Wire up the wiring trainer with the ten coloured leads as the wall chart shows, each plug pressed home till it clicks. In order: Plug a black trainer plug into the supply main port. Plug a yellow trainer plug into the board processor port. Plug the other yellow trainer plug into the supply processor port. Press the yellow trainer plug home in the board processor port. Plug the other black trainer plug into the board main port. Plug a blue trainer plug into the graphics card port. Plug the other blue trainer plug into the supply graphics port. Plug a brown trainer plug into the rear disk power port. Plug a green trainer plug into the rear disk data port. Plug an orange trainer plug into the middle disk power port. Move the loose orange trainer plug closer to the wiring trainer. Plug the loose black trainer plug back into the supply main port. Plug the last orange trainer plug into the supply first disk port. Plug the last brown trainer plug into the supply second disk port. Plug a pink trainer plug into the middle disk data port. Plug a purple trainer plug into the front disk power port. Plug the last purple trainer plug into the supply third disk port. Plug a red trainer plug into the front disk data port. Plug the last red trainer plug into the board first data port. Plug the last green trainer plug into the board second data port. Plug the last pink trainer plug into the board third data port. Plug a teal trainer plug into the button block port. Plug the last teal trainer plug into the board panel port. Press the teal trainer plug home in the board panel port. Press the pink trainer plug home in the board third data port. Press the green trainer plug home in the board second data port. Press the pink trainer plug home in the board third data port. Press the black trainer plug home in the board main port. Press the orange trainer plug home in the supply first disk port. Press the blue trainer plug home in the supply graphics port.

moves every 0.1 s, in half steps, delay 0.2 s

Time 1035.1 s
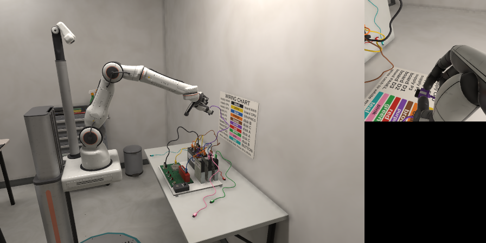C517 R545592610577555532461502592007t525545655i525584657m509564589r486561579l469559572e414522542

R491558582
R479578562
R470592545
R461598523501500498500
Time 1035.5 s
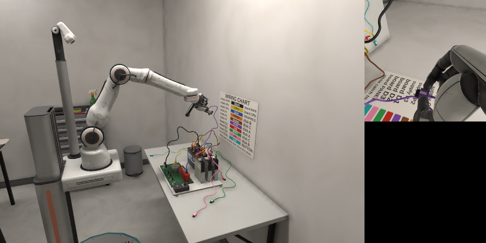C517 R546597628578554532461501592007t525545655i525584657m509564589r486561579l469559572e419526549

R458598505
R457596484
R456592465t503517492i503485492
R457584448t503519491i503483491
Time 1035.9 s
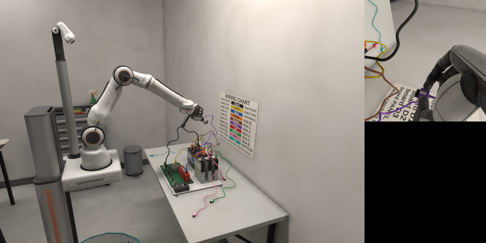C517 R539619636578553532461501592007t525545654i525584657m509564589r486561579l469559572e422528553

R459578436
R464574433
R469576437
R480572454
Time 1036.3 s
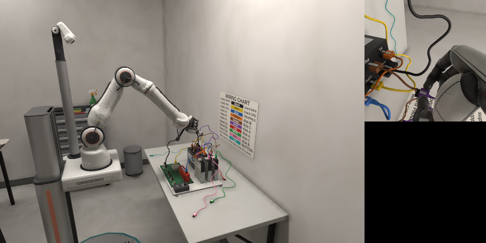C517 R530638627579552533461501592007t525545655i525584657m509564589r486561579l469559572e424529551

R491564473
R497548488t502518492i503484492
R500534497t502514494i502488495m500501499r499501499
R502522501t502511495i502491496
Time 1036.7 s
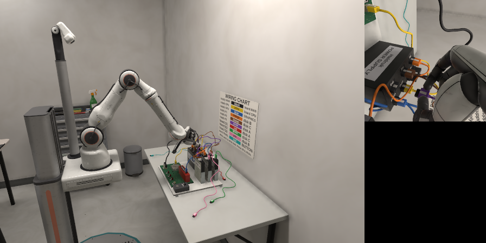C517 R526653617579552533461501592007t525545655i525584657m509564589r486561579l469559572e431533549

R502516501t501509496i501493497
R502512501
R500506500t501509496m500500501
R498504499
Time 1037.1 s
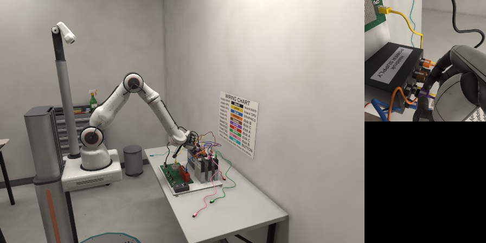C517 R527660616578553533461501592007t525545655i525584657m509565588r485561579l469559572e435537550

R498500499t500509497i502490496
hold
hold
hold
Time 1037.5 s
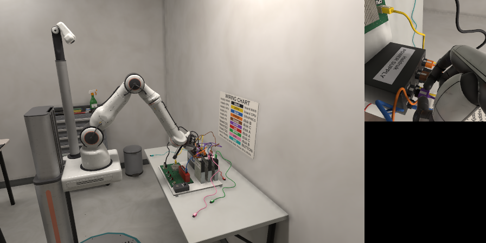C517 R527661617578553533461501592008t525545655i525584657m509565589r485561579l469559572e436537551

R496500499504498498500
R494502498508496493500
R495504493512496489500t501511496i502490495
R497504495512496489500t501510496i501491495
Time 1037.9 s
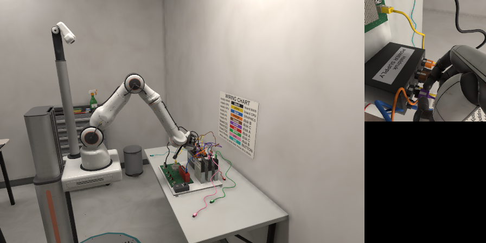C517 R527661617578552534460500592008t524545655i526583657m509565589r485561579l469559572e436538551

R495504496508498493500t501511496i501490495
R498502499t501513495i502489494
R498504499501500498500t501510496i502491495
R498506499
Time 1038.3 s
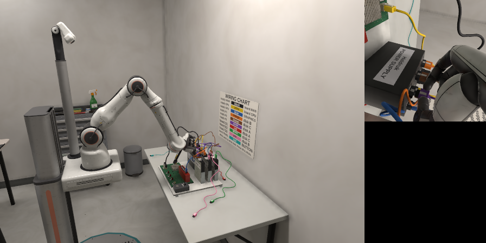C517 R526662616580545539458496591008t524545655i525583657m509565589r485561579l469559572e440541550

R498504499
R498502499i501491496
R498502499t501511496i501490495
Rt502512495i502488494
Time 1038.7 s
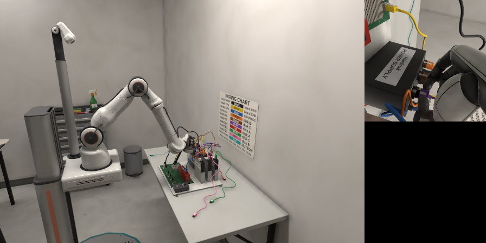C517 R526663616581544539458496591008t524545655i526583657m509565589r485561579l469559572e441542550

Rt502514494i503487493
Rt502516493i503485492
Rt503519492i504483491
R498504499503500502500i503482490
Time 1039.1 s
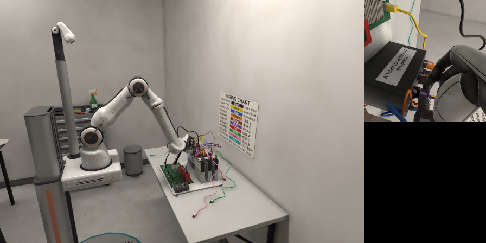C517 R526663616581544539458496591007t524545655i525583657m509565589r485561579l469559572e441542550

R497506498505502504500
R498512496503502505500
R500514497503502505500
R498516499
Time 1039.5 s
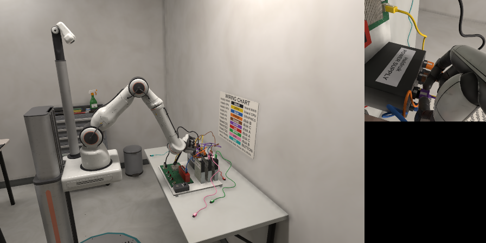C517 R526663616580544540458494591007t523546655i526583657m509565589r485561579l469559572e442542550

R498518499502502504500
R500518497
R500518497
hold
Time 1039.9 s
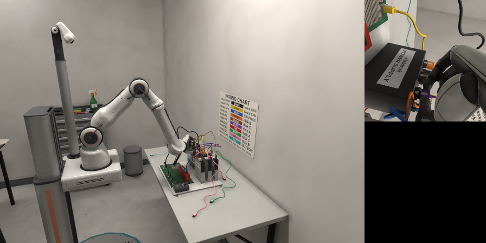C517 R526664616580545540459491591007t521546654i525584658m509565589r485561579l469559572e443543550

hold
R498504499497500500500
R498500499494500501500
R497500500496500499500
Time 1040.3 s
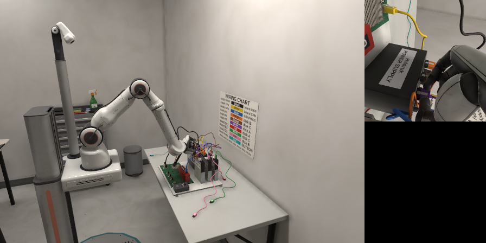C517 R526665616580545540460491591007t521546655i525584658m509565589r485561579l469559572e443544550

hold
Rt504519491
R498502499
Rt503515494i503486493
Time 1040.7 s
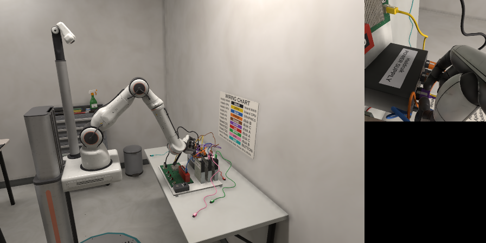C517 R526665616580546539460493591007t522546655i525583657m509565589r485561579l469559572e442543550

R498500499t501505498i501495498
R498498499t500499500i500501500l500500501
Rt500498500l500500501
R498498499t500498500i499502500l501500500
R496496499t500497500i499502500l501500500
R492492497t500495500i499507499m500499503r500499502l501499501
R485486493t501496500m500499508l500500504
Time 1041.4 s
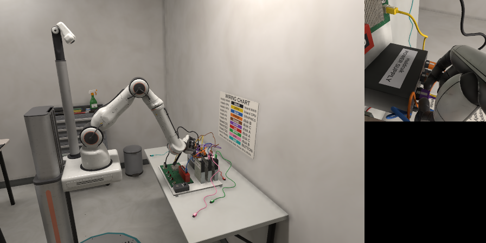C517 R526665616580546539460493591010t522544655i525585658m509565589r485561579l468559572e442543550

R477480490t502500500i500504499m500499508r501497509l501498505
R470474486t502502500m499500509r500498505l501497508
R468470485i500499500m499499507r500498509l501498505
R480480489m500499507r500499507l500501504
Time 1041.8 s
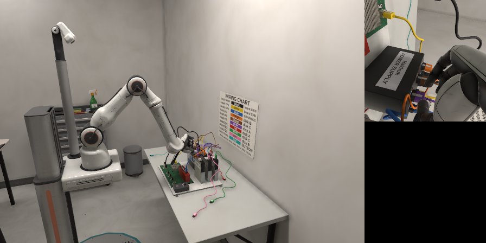C517 R522662615580546539460493591016t523540655i524592657m509563597r486559585l469558577e440540549

Rt500501500r500499506l501500502
Rl501500502
Rr500500501
R497496500t500499500i500501500l500499502
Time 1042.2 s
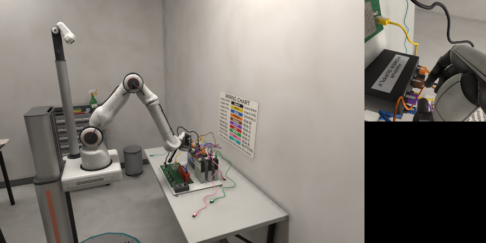C517 R519659613580546539460493591014t524542655i524591657m509562605r486557593l469557582e436536548

R494486501500504500500
R494472501500508500500l501499501
R497454508501516498500l501500501
R499440517501522498500
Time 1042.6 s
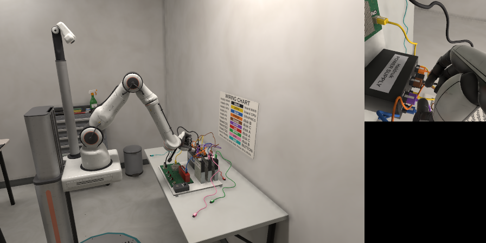C517 R519658613580546538461493592014t524541655i524592657m509562605r486557594l469556584e435536548

R503428528503526500500
R510420536504528501500
R518422542508532503500
R519430543511534506500
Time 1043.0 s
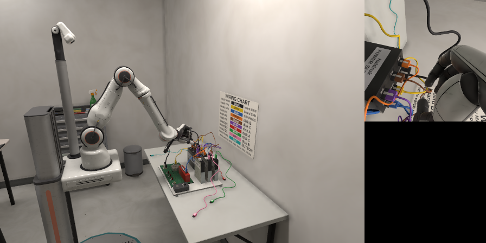C517 R520646616585546526475492596015t524541655i524592657m509562605r486557594l470556585e423528550

R519444541513530510500
R520454536513526510500
R518470529511522512500
R514480524510518510500
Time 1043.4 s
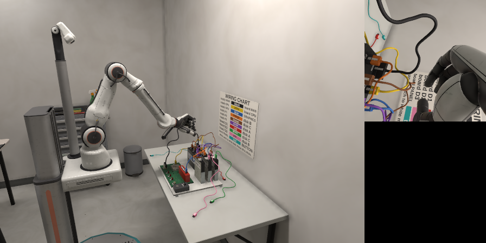C517 R524632625586549509499484599015t524541655i524592657m509562605r486557594l470556585e412523553

R509488515508512506500
R505494507505508504500
R503496502503504502500
hold
